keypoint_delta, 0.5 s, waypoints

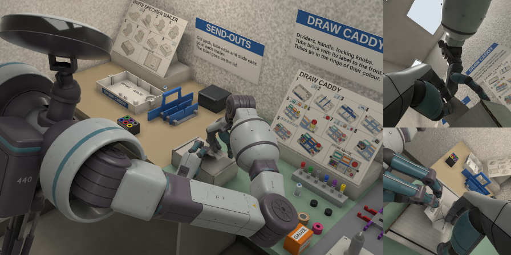R 190 1010 1345, 28 96 -2, -65 20 73, 54, tips 22 20 153, 29 93 154, 6 96 154. L 112 984 1301, 42 10 90, -9 99 -7, 1, tips 21 -46 154, 30 -66 154, 6 -69 155. Base. Camera 1963, 4 56 83, 100 -7 0

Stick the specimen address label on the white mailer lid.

R501508500505497494499502500t500500500i502506502m500500500 L501500501499518499502483501t500511500i500489501m500490500 B500500500
